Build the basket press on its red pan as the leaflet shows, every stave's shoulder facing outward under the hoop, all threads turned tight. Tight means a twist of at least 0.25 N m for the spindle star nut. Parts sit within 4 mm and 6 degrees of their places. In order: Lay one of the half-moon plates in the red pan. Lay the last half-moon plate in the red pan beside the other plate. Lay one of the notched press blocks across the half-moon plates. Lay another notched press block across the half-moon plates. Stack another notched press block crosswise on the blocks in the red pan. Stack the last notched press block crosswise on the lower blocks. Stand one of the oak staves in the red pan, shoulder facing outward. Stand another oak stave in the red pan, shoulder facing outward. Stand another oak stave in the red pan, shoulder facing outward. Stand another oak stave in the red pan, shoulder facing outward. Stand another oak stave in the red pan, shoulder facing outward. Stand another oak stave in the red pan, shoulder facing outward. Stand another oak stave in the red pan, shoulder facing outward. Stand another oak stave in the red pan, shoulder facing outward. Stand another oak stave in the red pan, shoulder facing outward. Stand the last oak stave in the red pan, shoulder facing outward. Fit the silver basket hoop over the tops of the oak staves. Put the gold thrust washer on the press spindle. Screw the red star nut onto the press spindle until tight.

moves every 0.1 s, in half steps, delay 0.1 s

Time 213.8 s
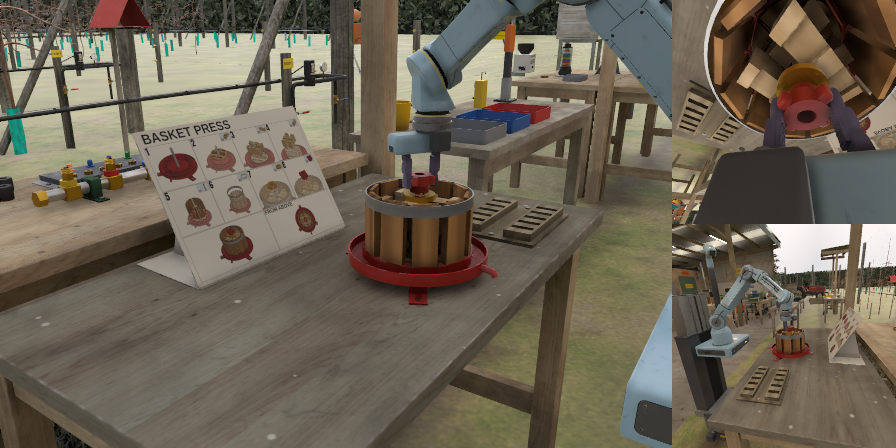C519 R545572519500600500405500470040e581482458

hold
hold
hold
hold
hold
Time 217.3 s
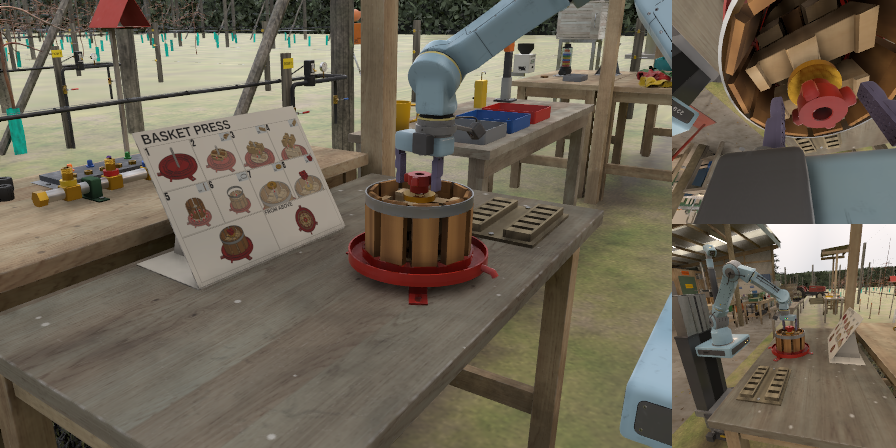C519 R546572513500600501421500561072e612480488

R514500526500400500500e526514534
R510500531499402499500e522520536
R503500530499402499500e522530544
R493502520500424500500e514532542
R479500508500454500500e496524526
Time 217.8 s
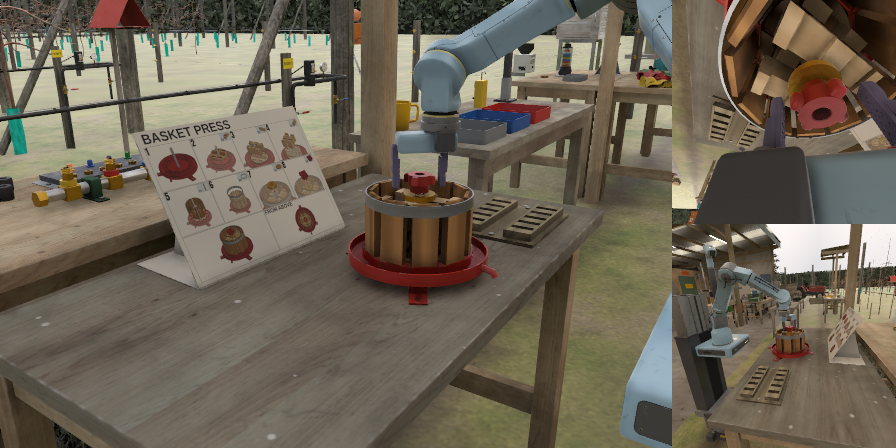C519 R548572520500600500402500479072e618486498

R479500500500478500500e488514511
R489500498500494500460
R499500499500500500460
R500500500500500500460
R500500500500500500460
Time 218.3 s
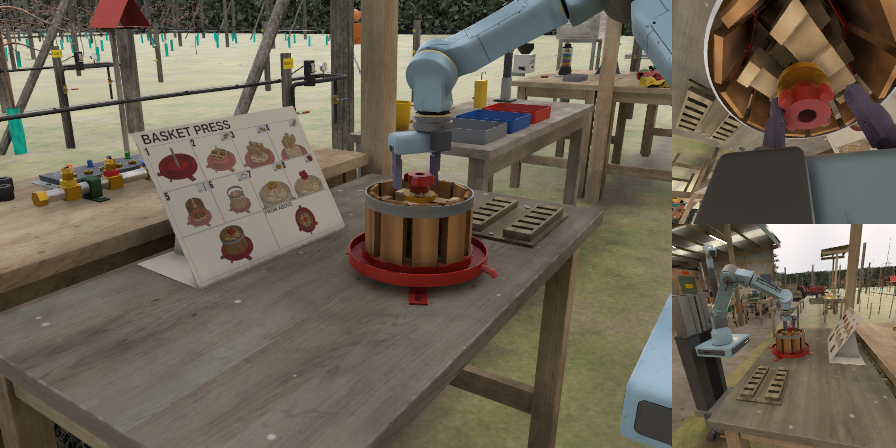C519 R545572520500600500405500469047e616488499

R501500499500502500460
R503500500500502500490
R501500499500502500490
R501502493500530500490e484484475
R501502487500572500500e470468449
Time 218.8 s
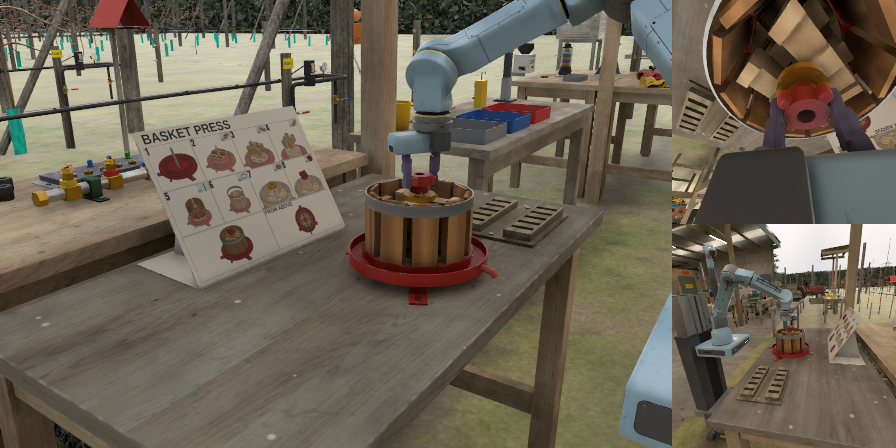C519 R545572519500600500402500478040e615486497

R498502482500596500500e470470449
R495502482500604500500
R491502484501606501500
R489500485501606501500
R485500487501608501500
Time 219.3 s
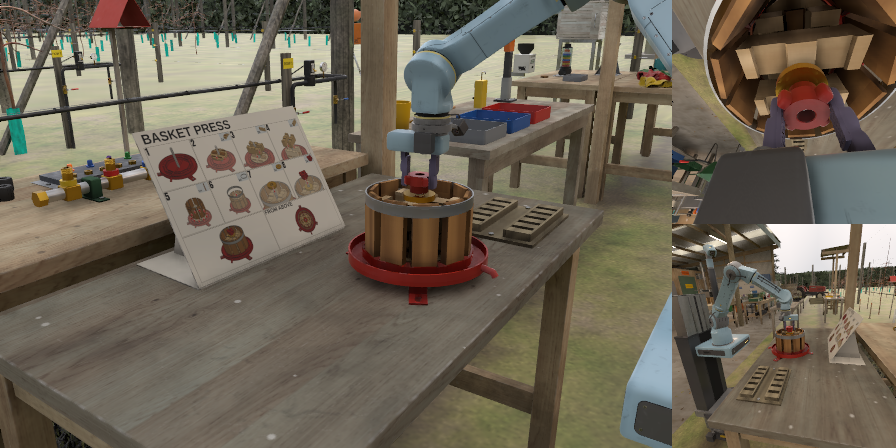C519 R543572515500600500425500566040e608481487

R482500490501610501500
R481500494501608501500
R481500497501606501500
R482500502501608501500
R483500504501608501500
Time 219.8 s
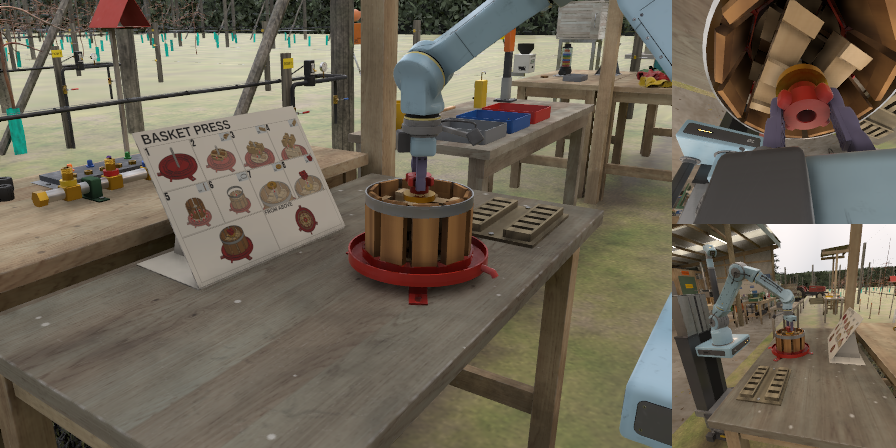C519 R538572514500600500516500599040e600480480

R485500508501608501500
R487500512501610501500
R490500515500610500500e477506487
R494500516500608500500e478506489
R497500519500610500500e478506486
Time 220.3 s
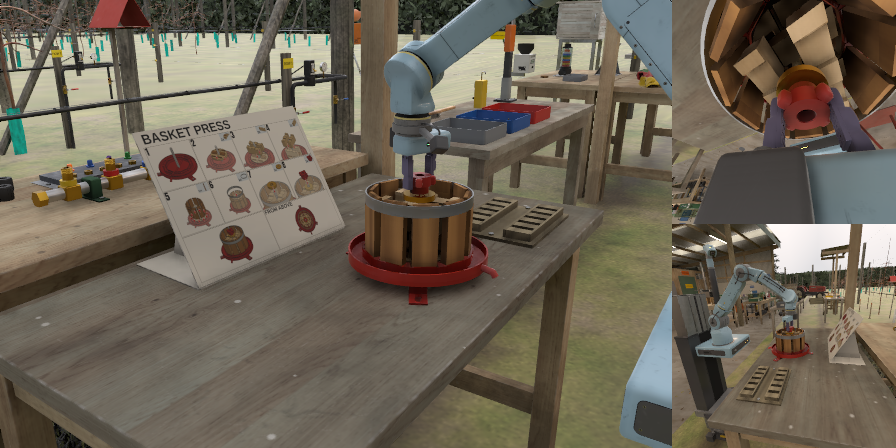C519 R535572517499600501592500539040e593482475

R500500518500610500500e478506486
R504500517500608500500
R507500517501608501500
R511500515501610501500
R513500512503608500500
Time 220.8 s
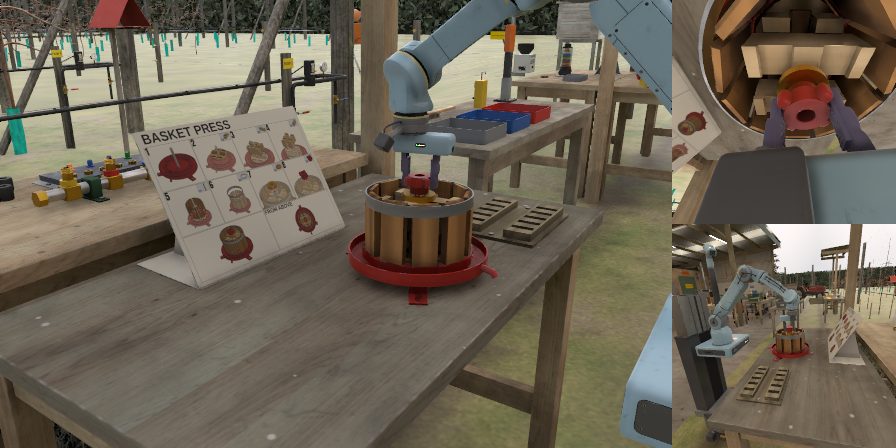C519 R536572522500600501581501442040e587483471

R516500509503608500500
R516500506503608500500
R517500502501606501500
R517500499503608500500
R517500496503608500500
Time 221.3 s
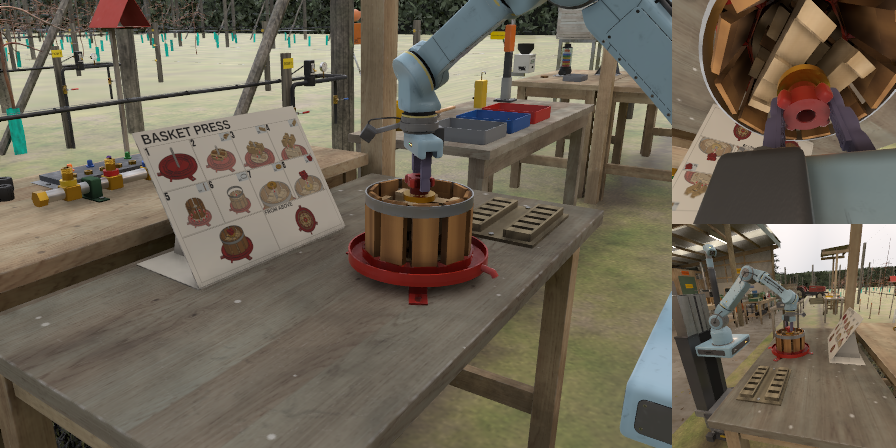C519 R541573524500600500494500400040e582484465

R515500492503608500500
R514502491503608500500e483502468
R512502487503610500500
R508502488503596500500
R504502490503570500500e474514463
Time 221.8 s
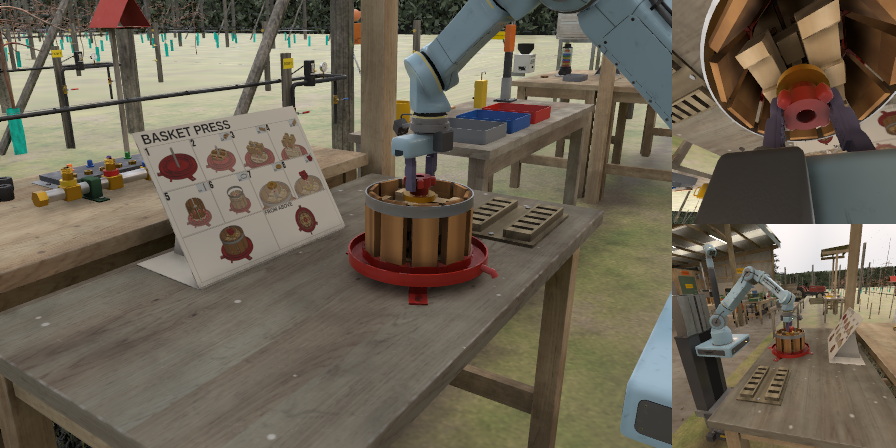C519 R544573521500600500414500449040e577485456

R501502493503552500500e465522461
R501500493501546499500e459528458
R501500496501536499500e464526465
R499500499501520499500
R500500500
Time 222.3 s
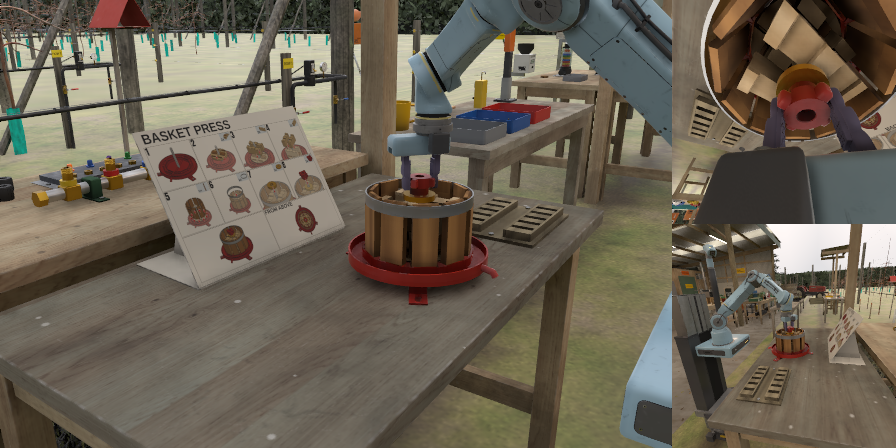C519 R545573519500600500402500481041e570490448

hold
R500500500501504499500
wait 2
R500500497501512499500e487512488
R500500497501520499500e478520480
R500500497501516499500
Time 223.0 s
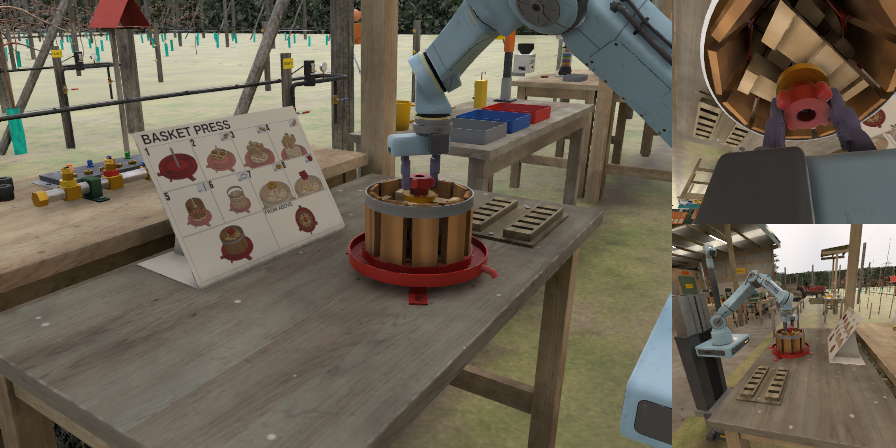C519 R545573519500600500401500485041e568491446

hold
hold
R498500496499516499500e482518487
R500500494499524499500e473528479
R500500494501520499500
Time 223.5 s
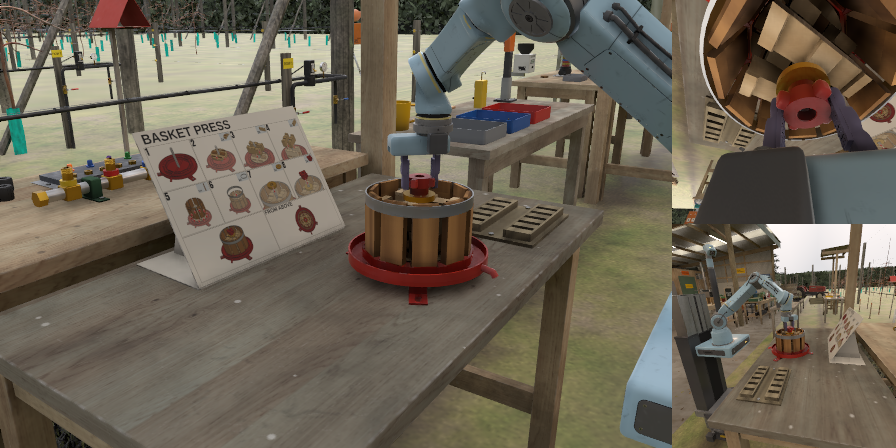C519 R545573519500600500400500494042e565494444

hold
hold
R498500496500508500524
hold
hold
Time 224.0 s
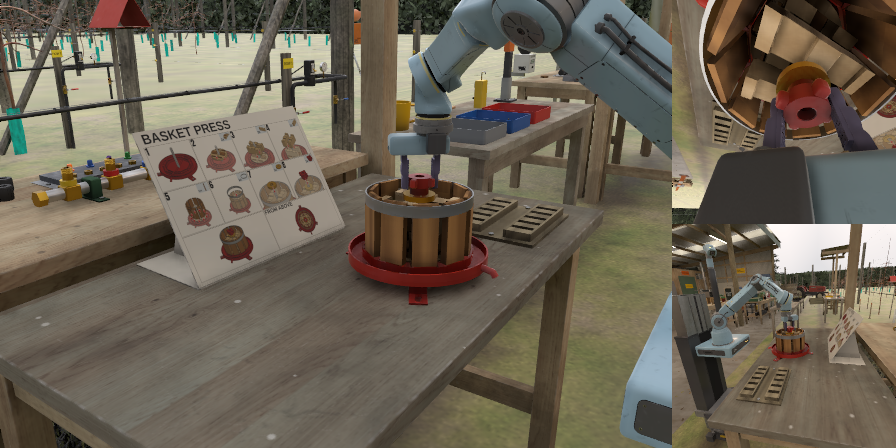C519 R545573519500600500400500498046e564495443

hold
hold
hold
R498498496
R504486496e497502492
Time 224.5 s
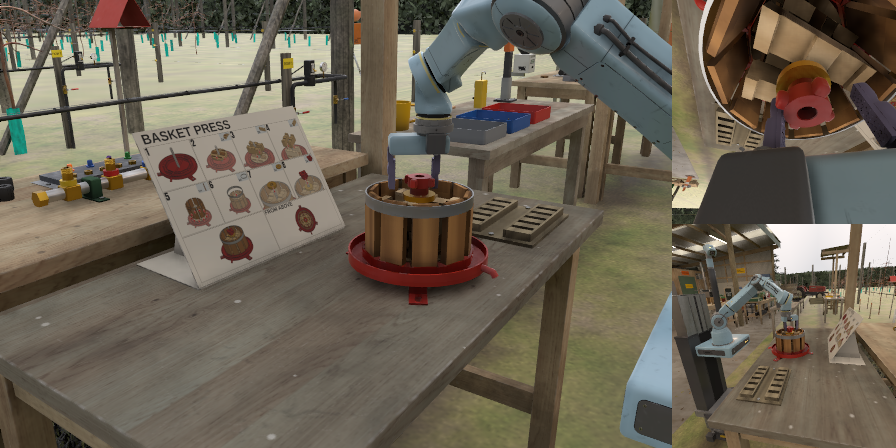C519 R545573519500600501400500501066e564495443

R508468497e495504485
R509442502e495506485
R506420514e497504495
R506414529e507494517
R510420543
